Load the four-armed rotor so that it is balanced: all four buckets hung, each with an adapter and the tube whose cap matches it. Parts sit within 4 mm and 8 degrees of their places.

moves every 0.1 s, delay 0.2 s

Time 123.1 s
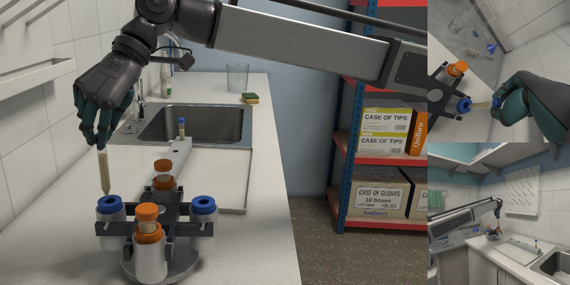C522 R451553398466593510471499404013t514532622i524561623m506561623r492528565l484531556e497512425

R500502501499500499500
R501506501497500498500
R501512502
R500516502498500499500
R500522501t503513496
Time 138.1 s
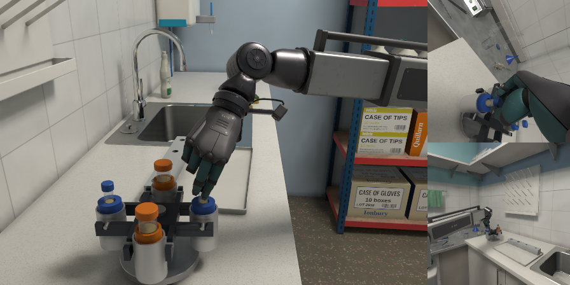C522 R493576397464593509478501402013t515533622i524561623m506561623r492529564l483531556e538532426

Rt500499500i500501500m500501500r500500499l501500500
R500500501t500499500i500501500m500501500r501500500l501500500
Rt500497500i500504500m500503500
Rt500495500i500505500m500506500r500500503l500500502
Rt501497500m500505500r499499505l500500508
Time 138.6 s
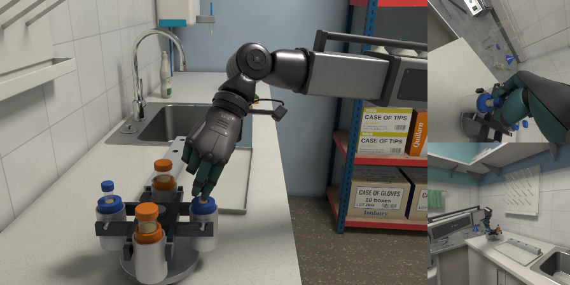C522 R493577397464593509478501402017t514531622i524563623m506563623r492529564l483531556e538533426

Rr499501508l500499508
R499498501l500501509
R499491501t500496500i500504500m500503500r500501504l500501504
R500482502t500493500i500507500m500507500r500501503l500501503
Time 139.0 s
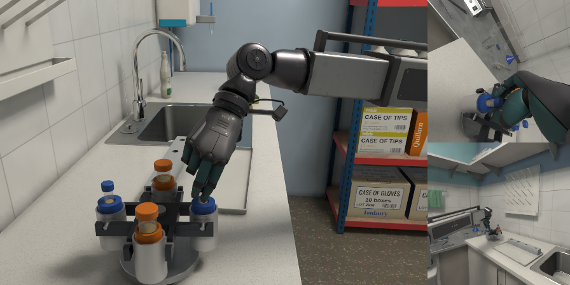C522 R493577397464593509478501402026t515527622i524568623m506568623r492528570l483530562e538533426

R504468503t500491500i500509500m500509500r500501503l500501502
R510458505t500493500l500501502
R522459508r500501502l500501502
R531468511l500501503
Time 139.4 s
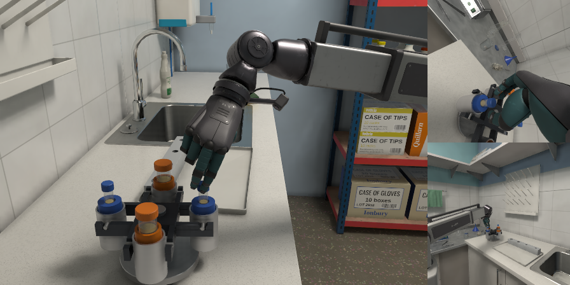C522 R494569397464593509478501402038t515521622i524575623m506575623r492530576l482531567e538527426

R529478511
R521487508
R510495505l500500501
R503499502
